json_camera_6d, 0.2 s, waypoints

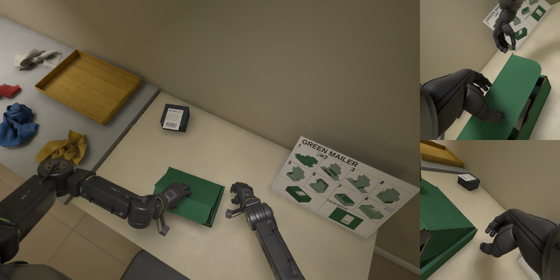R 88 209 885, -27 41 87, 4 -90 44, 21, tips 13 22 104, 17 56 105, 4 56 105, -10 57 102, -23 59 92. L -105 216 849, 8 39 92, -70 68 -23, 57, tips 13 -5 105, 17 -76 105, 4 -73 105, -10 -69 102, -23 -70 91. Base. Camera 1036, 1 -46 -89
{"right": {"position": [0.088, 0.209, 0.885], "rotation": [-0.962, -0.153, -0.225, 0.040, -0.897, 0.440], "gripper": 0.021, "thumb": [0.013, 0.022, 0.104], "index": [0.017, 0.056, 0.105], "middle": [0.004, 0.056, 0.105], "ring": [-0.010, 0.057, 0.102], "little": [-0.023, 0.059, 0.092]}, "left": {"position": [-0.105, 0.216, 0.849], "rotation": [0.710, 0.624, -0.325, -0.700, 0.677, -0.229], "gripper": 0.057, "thumb": [0.013, -0.005, 0.105], "index": [0.017, -0.076, 0.105], "middle": [0.004, -0.073, 0.105], "ring": [-0.010, -0.069, 0.102], "little": [-0.023, -0.070, 0.091]}, "base": [0.000, 0.000, 0.000]}

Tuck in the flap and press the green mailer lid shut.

{"right": {"position": [0.063, 0.168, 0.914], "rotation": [-0.957, -0.011, -0.289, -0.127, -0.882, 0.453], "gripper": 0.022, "thumb": [0.013, 0.022, 0.104], "index": [0.018, 0.057, 0.105], "middle": [0.004, 0.056, 0.105], "ring": [-0.010, 0.057, 0.102], "little": [-0.023, 0.059, 0.092]}, "left": {"position": [-0.105, 0.216, 0.849], "rotation": [0.710, 0.624, -0.327, -0.700, 0.676, -0.229], "gripper": 0.056, "thumb": [0.013, -0.006, 0.105], "index": [0.017, -0.074, 0.105], "middle": [0.004, -0.073, 0.105], "ring": [-0.010, -0.069, 0.102], "little": [-0.023, -0.071, 0.092]}, "base": [0.000, 0.000, 0.000]}
